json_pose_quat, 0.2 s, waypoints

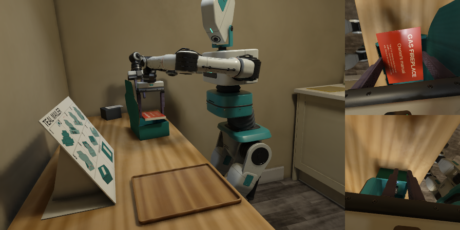R 498 -279 162, -5 34 -94, -99 -16 0, 24. L 475 32 115, 3 1 -100, 99 15 4, 104. Base. Camera 591 1208 393, -18 -95 -24, -98 20 -6
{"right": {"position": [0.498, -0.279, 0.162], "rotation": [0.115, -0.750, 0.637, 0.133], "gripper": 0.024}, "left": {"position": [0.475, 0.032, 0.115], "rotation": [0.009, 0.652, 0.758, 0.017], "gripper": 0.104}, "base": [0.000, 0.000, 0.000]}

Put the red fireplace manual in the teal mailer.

{"right": {"rotation": [0.116, -0.752, 0.636, 0.132]}, "left": {"position": [0.487, -0.020, 0.111], "rotation": [0.015, 0.651, 0.758, 0.019], "gripper": 0.094}}
